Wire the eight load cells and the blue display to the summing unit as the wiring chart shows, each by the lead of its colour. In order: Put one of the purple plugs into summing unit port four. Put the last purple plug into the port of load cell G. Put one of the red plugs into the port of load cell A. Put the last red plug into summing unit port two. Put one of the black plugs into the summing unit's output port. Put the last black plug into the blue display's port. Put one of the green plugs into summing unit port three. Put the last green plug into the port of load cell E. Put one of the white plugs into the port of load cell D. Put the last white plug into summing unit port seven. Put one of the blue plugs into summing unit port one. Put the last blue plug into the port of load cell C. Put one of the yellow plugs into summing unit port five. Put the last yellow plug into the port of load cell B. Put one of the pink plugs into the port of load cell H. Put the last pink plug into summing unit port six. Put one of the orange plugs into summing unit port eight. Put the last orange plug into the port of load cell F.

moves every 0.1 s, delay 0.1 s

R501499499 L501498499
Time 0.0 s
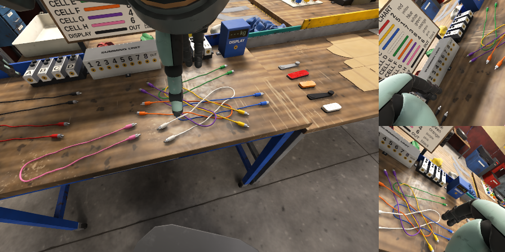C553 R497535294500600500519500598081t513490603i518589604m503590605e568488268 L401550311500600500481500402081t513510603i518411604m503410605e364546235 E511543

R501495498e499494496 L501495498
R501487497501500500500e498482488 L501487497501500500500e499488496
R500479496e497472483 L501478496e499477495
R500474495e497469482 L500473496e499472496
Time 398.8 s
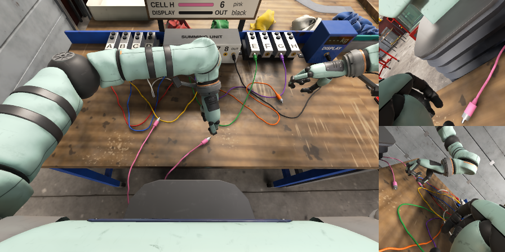C563 R579596329471596504406470514014t514521591i514558592m505536562e630548257 L514614307500600500465500594013t514479590i514443592m505464562e439564310 E500557

hold
hold
L497507495500494500500
L495517490500487500500
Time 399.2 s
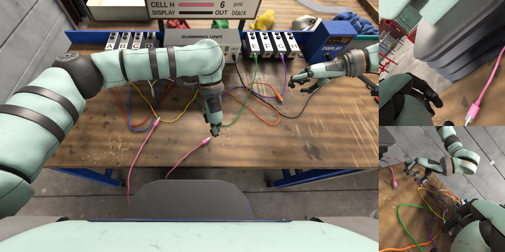C563 R579596329471596504406470514014t514521591i514558592m505536562e631548257 L515614306500600500467500594013t514479590i514443592m505464562e441564310 E500557

L492523486500483499500
L491525486500482499500
L493523490500487500500
L497518494500493500500
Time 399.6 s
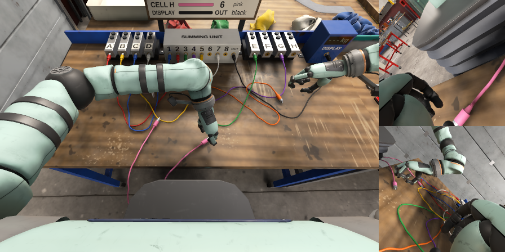C563 R579596329471595504406470514014t514521591i514558592m505536562e630548257 L512624301500600500446500584013t514479590i514443592m505464562e432572307 E500557

L499515497
L499513498t500497500i500503500
L499507499t500495500i500505500
hold
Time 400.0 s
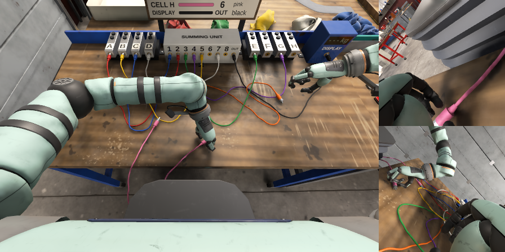C563 R579596329471595504406470514014t514521591i514558592m505536562e630548257 L512632300500600500441500581013t514479590i514443592m505464562e430577304 E500557

Li501505500
Lt500498500i501505500
Li501505500
Lt500498500i500505500
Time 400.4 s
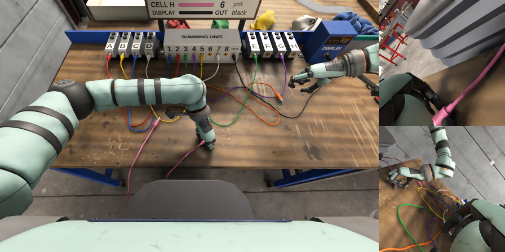C563 R579596329471596504406470514014t514521591i514558592m505536562e631548257 L512632300500600500441500581005t515474591i515449592m505464562e430577304 E500557

Lt500498499i500504498
L499499499t501490494i502510493m500500498
Lt502483489i504516487m500500497
L499499499500499500500t503481488i504517487
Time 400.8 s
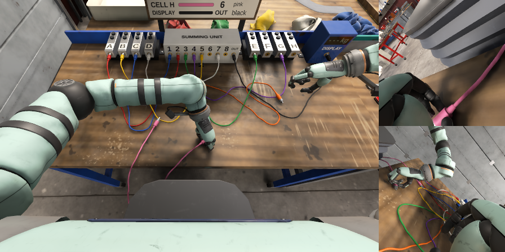C563 R579596329471596504406470514014t514521591i514558592m505536562e630548257 L512632300500600500441500581003t514473590i515451592m505464562e430577304 E500557

Lt503481489i504519487m500500497
Lm500500497
hold
Lm500500497
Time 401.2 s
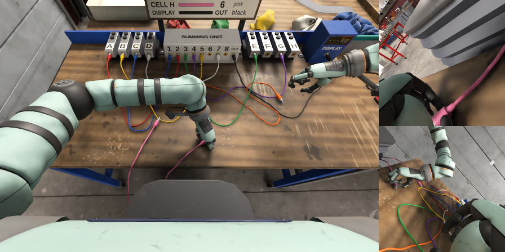C563 R579596329471596504406470514014t514521591i514558592m505536562e630548257 L512632300500600500440500580002t515472590i515452592m505464558e430577304 E500557

L499497499
L499489499
L499479499m500500498
L499467499501500499500
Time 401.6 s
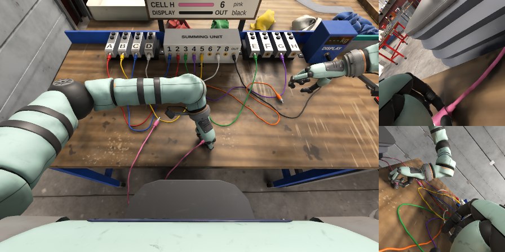C563 R579596329471596504406470514014t514521591i514558592m505536562e630548257 L512630300500600500440500580002t515472590i515452592m505464555e430576305 E500557

L498457501501499498500
L494449504504494495500m500499499
L490444508507490491500e471469502
L487442511510487489500
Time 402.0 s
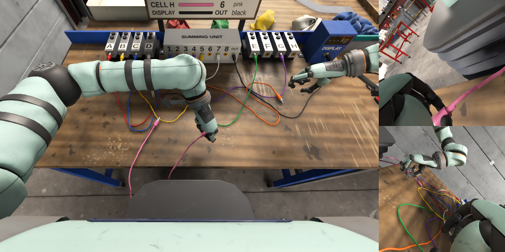C563 R579597329471595504406470514014t514521591i514558592m505536562e630548257 L511613301504600503437500578002t515472590i515452592m505463554e425566307 E500557

L486442513512485488500
L487442513513484488500
L488442513514484489500
L488442513514485490500
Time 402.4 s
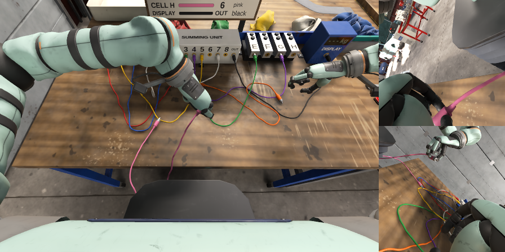C563 R579597329471595504406470514014t514521591i514558592m505536562e631549257 L506588307518595524421499562002t515472590i515452592m505463553e410553305 E500557

L487442513515485490500
L487443513516485491500
L487443512516485492500
L485443511515487494500
